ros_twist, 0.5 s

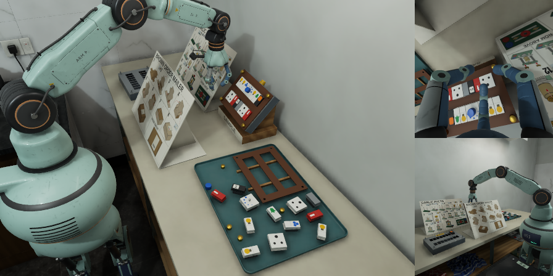R 234 -615 181, 1 0 -100, 65 -76 1, 40, tips 0 -28 147, 24 14 147, -24 14 146. Base. Camera -795 -256 792, 73 -23 -64, -30 -95 0

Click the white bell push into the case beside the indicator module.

twist: {linear: {x: -0.283, y: -0.030, z: -0.017}, angular: {x: 0.00, y: 0.00, z: 0.01}}
gripper: {position: 0.041}
thumb: {thumb_x: 0.000, thumb_y: 0.000, thumb_z: 0.000}
index: {index_x: 0.000, index_y: 0.000, index_z: 0.000}
middle: {middle_x: 0.000, middle_y: 0.000, middle_z: 0.000}
cmd_vel: {linear: {x: 0.000, y: 0.000}, angular: {z: 0.000}}
